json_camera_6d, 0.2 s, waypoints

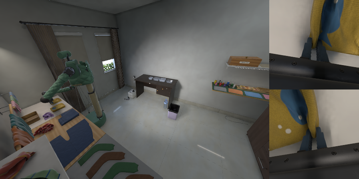R -1865 273 1978, 15 89 42, -59 43 -69, 12. L -1756 305 1906, -2 84 54, 60 -42 68, 13. Base. Camera 1098, -6 -87 -48
{"right": {"position": [-1.865, 0.273, 1.978], "rotation": [0.793, 0.147, -0.591, -0.590, 0.425, -0.686], "gripper": 0.012}, "left": {"position": [-1.756, 0.305, 1.906], "rotation": [-0.803, -0.335, 0.492, 0.595, -0.422, 0.684], "gripper": 0.013}, "base": [0.000, 0.000, 0.000]}

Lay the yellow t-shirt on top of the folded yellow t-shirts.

{"right": {"position": [-1.863, 0.273, 1.981], "rotation": [0.794, 0.150, -0.589, -0.591, 0.419, -0.690], "gripper": 0.006}, "left": {"position": [-1.753, 0.306, 1.908], "rotation": [-0.804, -0.336, 0.491, 0.595, -0.422, 0.684], "gripper": 0.006}, "base": [0.000, 0.000, 0.000]}
